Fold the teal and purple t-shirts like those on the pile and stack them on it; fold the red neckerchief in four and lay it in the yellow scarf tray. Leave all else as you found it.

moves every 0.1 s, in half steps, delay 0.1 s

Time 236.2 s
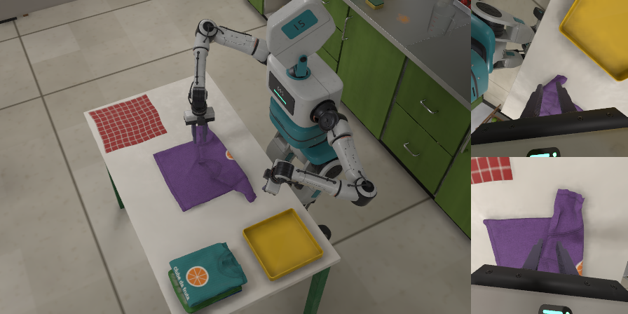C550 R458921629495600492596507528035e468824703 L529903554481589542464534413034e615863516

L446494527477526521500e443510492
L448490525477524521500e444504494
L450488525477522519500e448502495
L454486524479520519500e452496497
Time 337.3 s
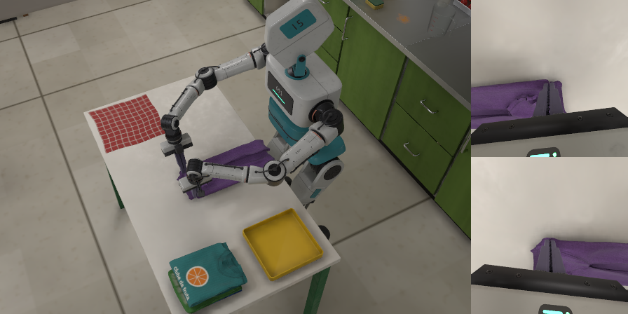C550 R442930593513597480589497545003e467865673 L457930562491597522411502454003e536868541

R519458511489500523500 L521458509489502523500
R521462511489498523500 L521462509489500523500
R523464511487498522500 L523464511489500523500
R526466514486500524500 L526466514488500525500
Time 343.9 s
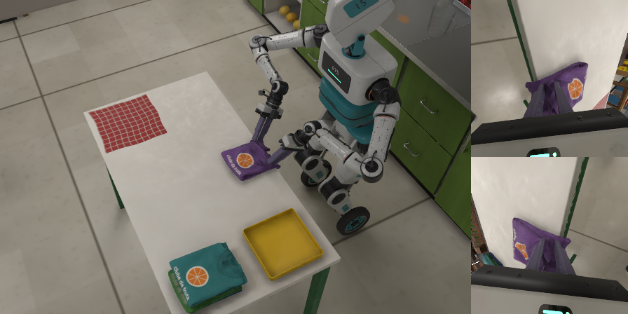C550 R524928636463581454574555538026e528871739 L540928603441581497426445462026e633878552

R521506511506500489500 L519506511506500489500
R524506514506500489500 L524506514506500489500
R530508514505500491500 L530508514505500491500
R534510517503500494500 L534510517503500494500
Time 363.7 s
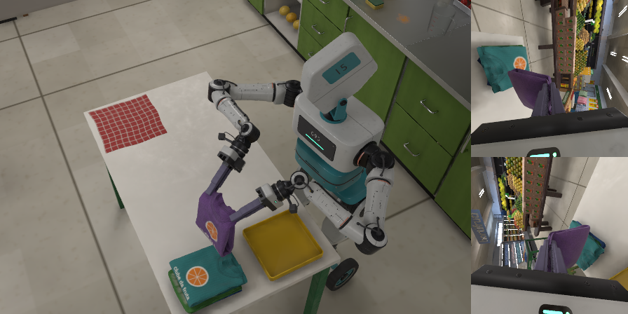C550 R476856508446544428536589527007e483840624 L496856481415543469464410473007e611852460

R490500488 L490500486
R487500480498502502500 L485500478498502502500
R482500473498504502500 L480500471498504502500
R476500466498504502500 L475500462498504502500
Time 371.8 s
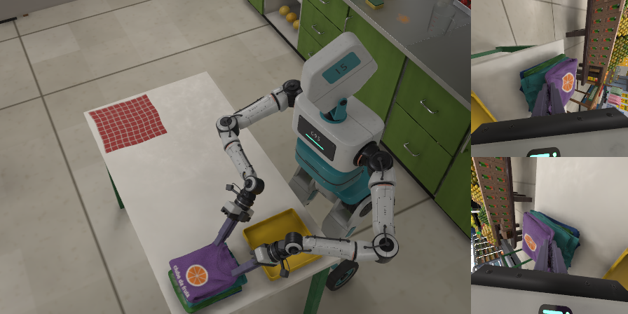C550 R482910488449566445560573531007e492864596 L498910458425565491440426469007e624866459

R503522505503500496500 L504522503
R502518502e500500498 L502518502501500496500
R502514500 L502514500
R502506500500500498500 L502506500
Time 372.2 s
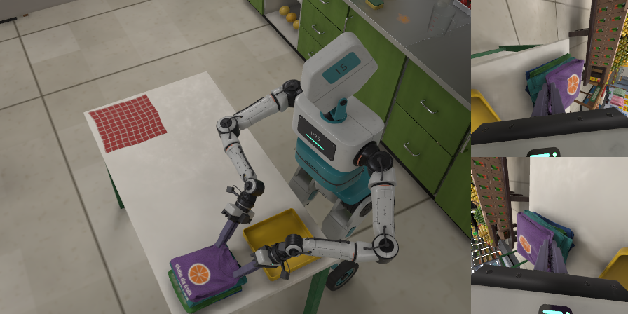C550 R483915488450567445561572532007e492865596 L499914458426567491439428468007e624867459

hold
hold
R500500500
R500500500500500500511 L500500500500500500511
L498500500
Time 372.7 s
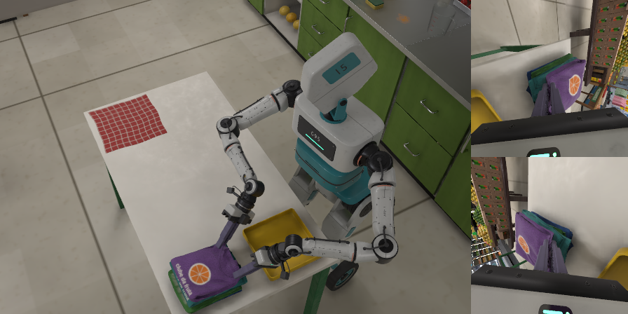C550 R484915488450567445562572532007e492865596 L500915458426567491438428468007e624868459

R498500500500500500521 L498500498500500500521
R494498497 L496498497
R494496497500500498511 L494496497500500498511
R496492497 L494492497
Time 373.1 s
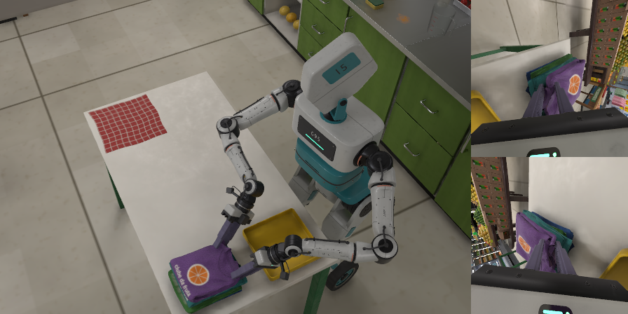C550 R483915488450567445562572532036e492865596 L499915458426567491439428468036e624868460

R496490497 L496492499
R502492500 L504492503
R509494505 L509494505
R517496510 L517496508
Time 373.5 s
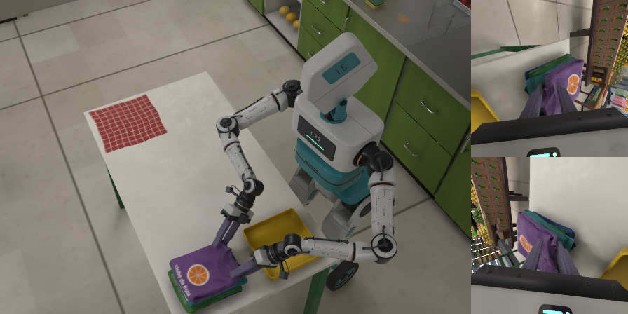C550 R483913488451568445562571532036e492865596 L499913458427567491438428468036e623867459

R523498511 L523500511
R526500514 L526500514
R526498514 L526498516
R526496516 L528494514
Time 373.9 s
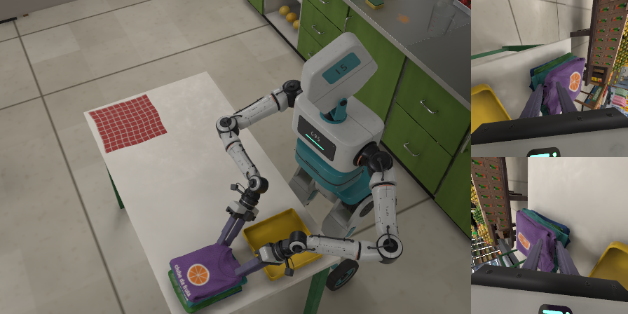C550 R488913491451567445562572532036e492865597 L504913461427567491438428468036e628867459

R528492514 L528490514
R526482514 L526482514
R523472511 L522474513
R519462511 L519460511e517476496
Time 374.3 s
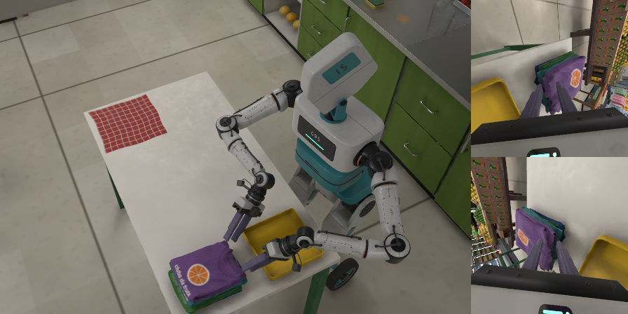C550 R494910494451567445562572532036e491865597 L510910464427567491438428468036e634865459

R517450508 L517450508502500500500
R513440506e497464495 L513442508
R509436505 L509436505500500500500
R506438503 L506438503
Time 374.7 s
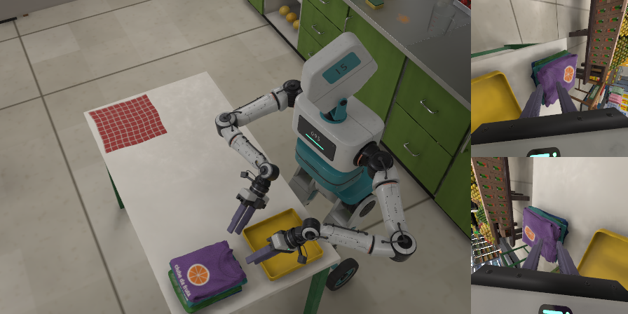C550 R497898496451567445562572532036e491859596 L514898466426567491439428467036e637860458

R504446503 L504446503
R502468500 L502468500
L500488500
hold
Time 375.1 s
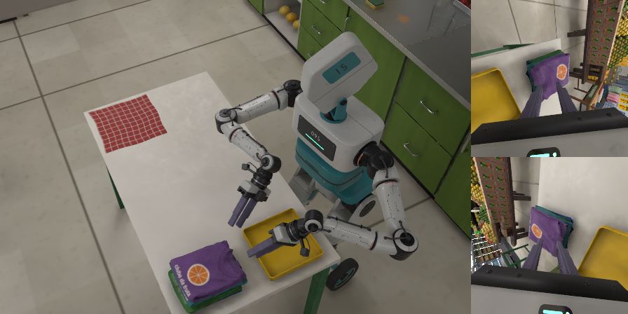C550 R498889496451568445562571532036e491853595 L515889466426567491438428468036e637857457

R500500500
R500500502
R495502509502500500500
R489502519504502499503
R486502530505502497500
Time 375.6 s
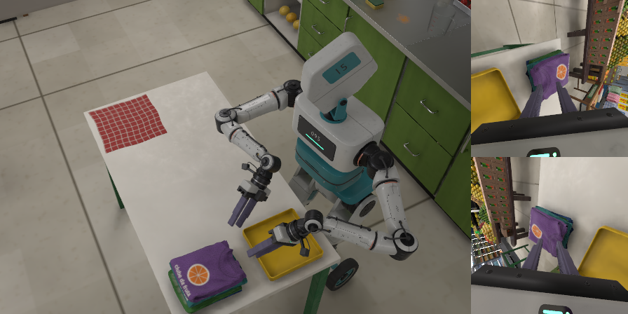C550 R498889497451568446562571533036e490853596 L514889466426567491438428468036e637857457

R480504540507504495505
R477506547511504493500
R474506555511504491508
R469508564513506492500
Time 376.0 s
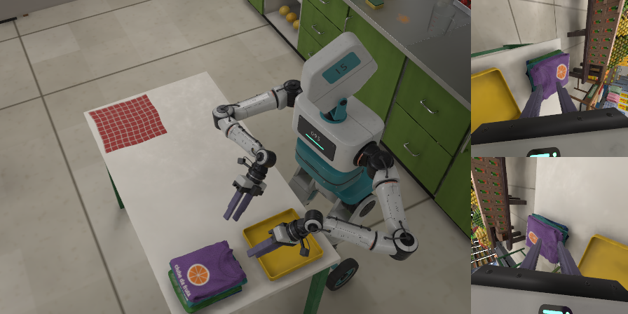C550 R494890505452572451565567535041e488853602 L514889466426567491438428468036e637857458

R464510572516508490504e483490550
R459510579516508490500e484488556
R456510585518508490505
R457512587518508488500
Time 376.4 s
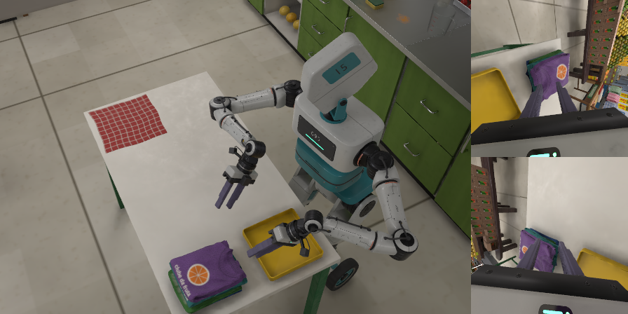C550 R486892521455580461572559538048e484852614 L514889466426567491438428468036e637857458

R455512589518506488507
R453514588518506490500
R452514586517506492507
R450514584517504492500
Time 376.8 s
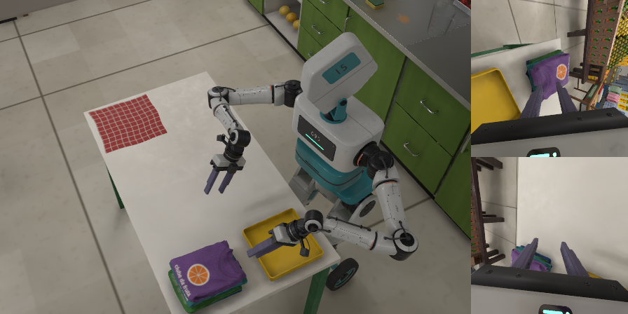C550 R476894540460588474578547541060e482852628 L514889466426567491438428468036e637857457

R446516581518504490508
R444516581517504492500
R442516581517504492507e505492547
R442518581517504492500
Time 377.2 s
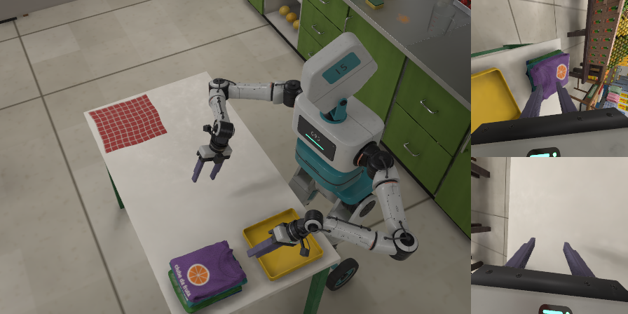C550 R465898559466593486582537544075e483852641 L514889466426567491438428468036e637857457

R442518579515504492508
R442520579515504492500
R440518578517504492507
R440518578517504492500
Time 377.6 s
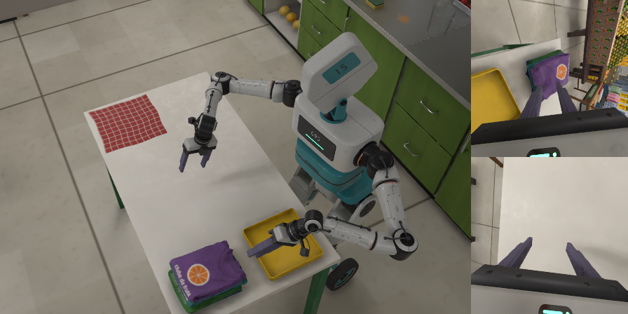C550 R452902577472596498585526546090e484851650 L514889466426567491438428468036e637857457

R442518579517504494506
R443518577517502496500
R441518576514502498505e504496515
R438518578514502500500e504492515
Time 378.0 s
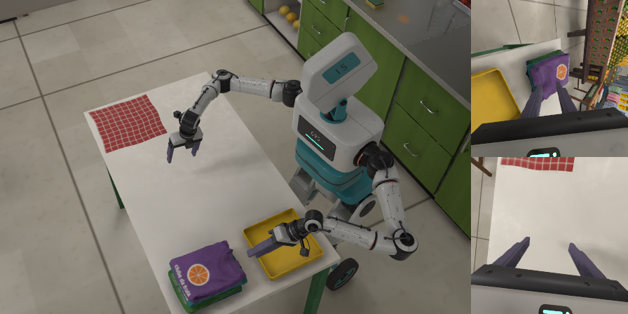C550 R439906594477597511587515546103e485852654 L514889466426567491438428468036e637857458

R437518578514502502505
R435518578514502502500
R435520578516502502505
R437522576516500502500
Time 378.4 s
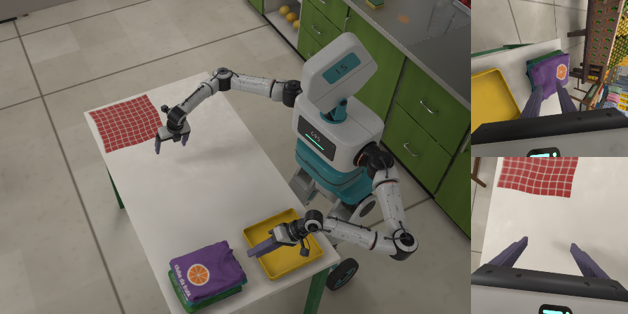C550 R425910611478595522588509546113e486851656 L514889466426567491438428468036e637857457

R437522574514500502505
R437524572514500502500
R440526570514500502504
R447526563514500502500
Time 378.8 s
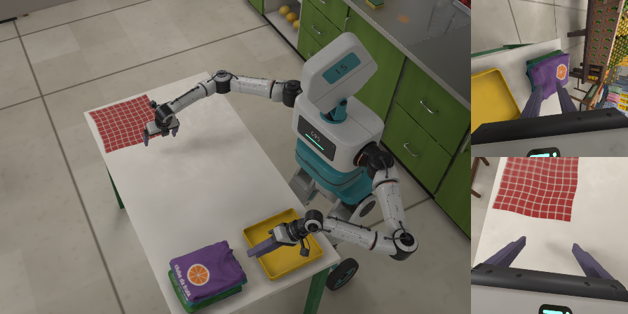C550 R412915628479592532588504547123e485853653 L514889466426567491438428468036e637857457

R456526556512500502500
R461526547510500503500
R466528540506500503500
R473528531504500503500
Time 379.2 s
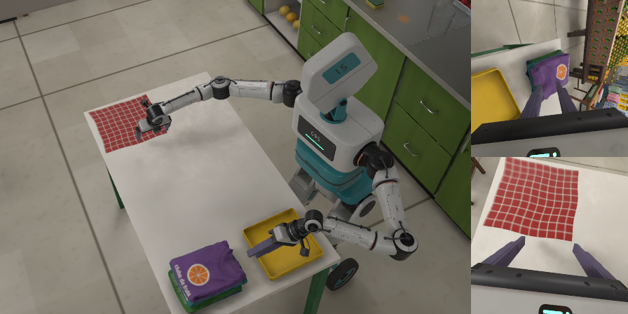C550 R402921642479589540589500546127e484856647 L514889466426567491438428468036e637857457

R480528525
R485524518
R490518513
R493510505
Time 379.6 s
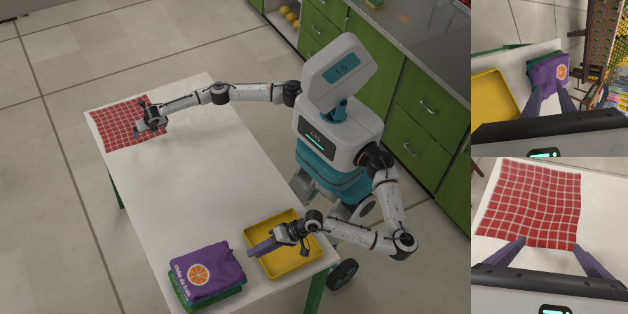C550 R397927648478588542589500546127e483859642 L514889466426567491438428468036e637857457

hold
hold
hold
R499508504
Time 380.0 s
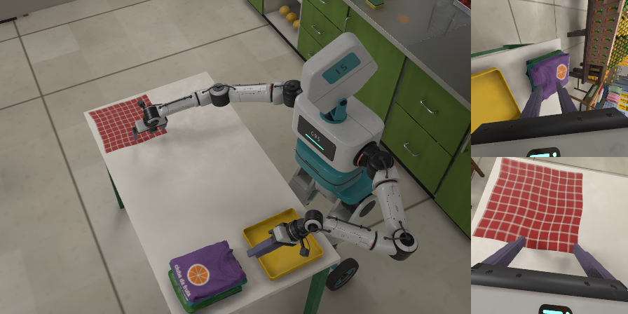C550 R396928649478588541589500546127e483859641 L514889466426567491438428468036e637857457

R497516508
R497522508
R497520504
R498510502
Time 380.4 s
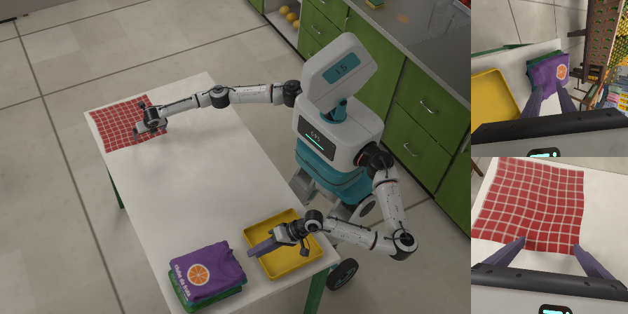C550 R396932650478588542589500546127e483861639 L514889466426567491438428468036e637857457

hold
hold
R500502500
R500504500500502498500
R500506500
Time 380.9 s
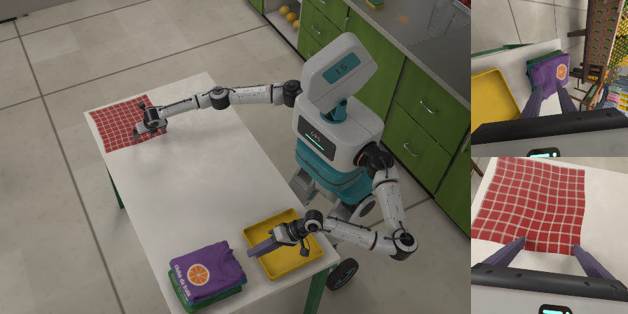C550 R396933650478588542589500546127e483861638 L514889466426567491438428468036e637857457

hold
R500506502
hold
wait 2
R502504500
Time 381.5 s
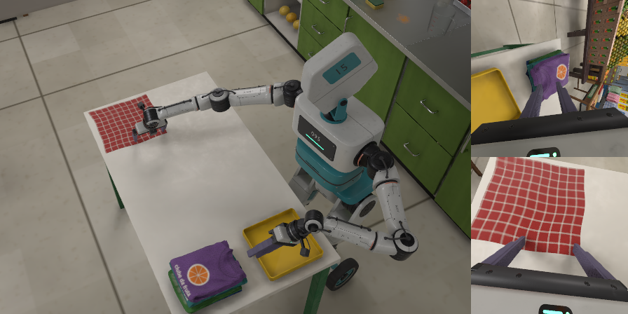C550 R396933650479588542589500546127e483862635 L515889466426567491439428468036e637857457

R506506497
R513506492
R522508487498498498500
R527510484
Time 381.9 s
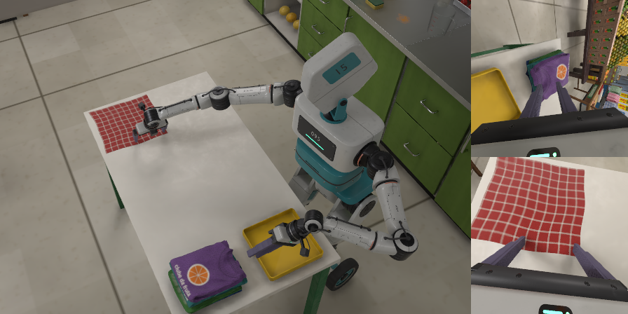C550 R397933649478588542589500546127e483862639 L514889466426567491438428468036e637857458

R535512479496500497500
R540516473
R547520468495500495500
R551522465
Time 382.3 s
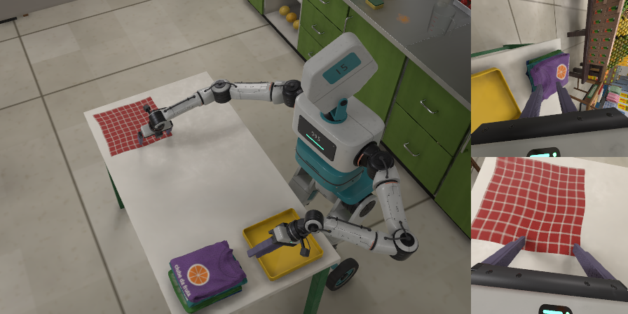C550 R403933645478588541588500547127e485861649 L515889466426567491439428468036e637857458

R553526465493502495500
R556528463493502495500
R558530462493500495500
R556532461493500495500
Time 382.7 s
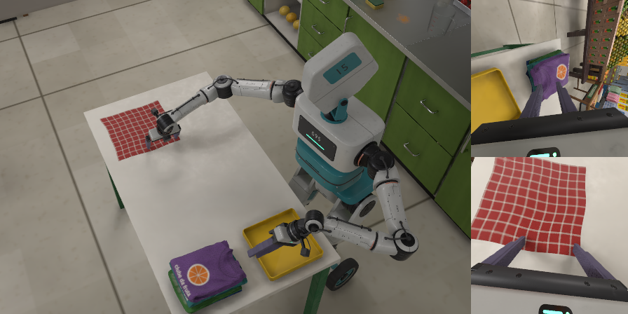C550 R413933638479590539589500546127e487861656 L515889466426567491439428468036e637857458

R553532465493502495500
R549532467493500495500
R540530473493500495500
R531530480
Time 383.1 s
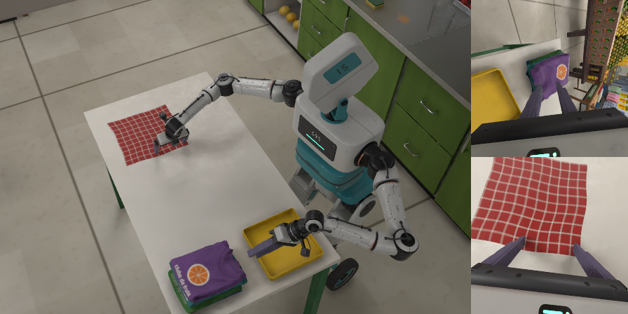C550 R423933631480591537588500547127e488861659 L515889466426567491439428468036e637857457

R520528489
R513528494
hold
hold
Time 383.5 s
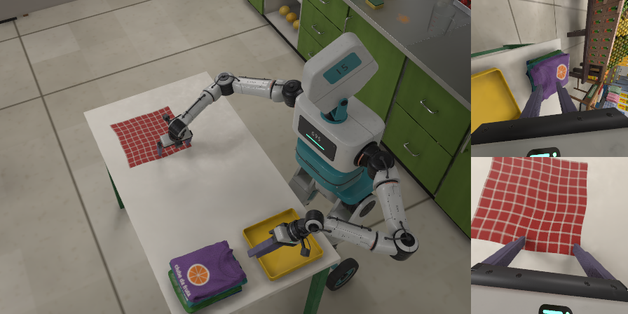C550 R427933628481591536589500546127e488861660 L515889466426567491439428468036e637857457

R508528497
R516522490
R522518485497500495500
R527516480
R533516478497500495500
